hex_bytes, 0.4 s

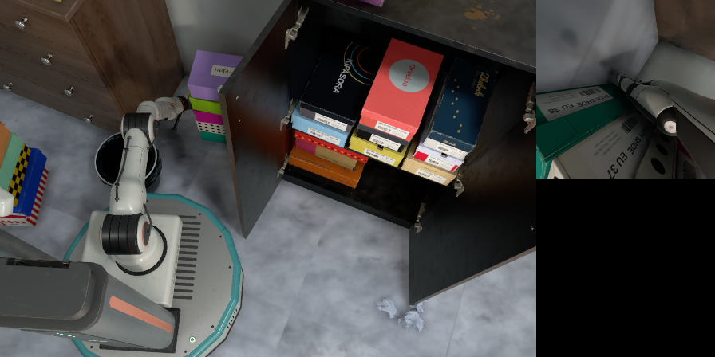R -203 1785 1110, 93 36 6, -21 38 90, 0, tips 92 136 113, 33 114 149, 6 120 157, -19 111 150, -45 97 130. Base. Camera 1871, 0 92 38, 100 0 0

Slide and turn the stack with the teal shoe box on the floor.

89177C75674781A6A0FFF80080080080B7F17F6800800800800800800800800800800800800
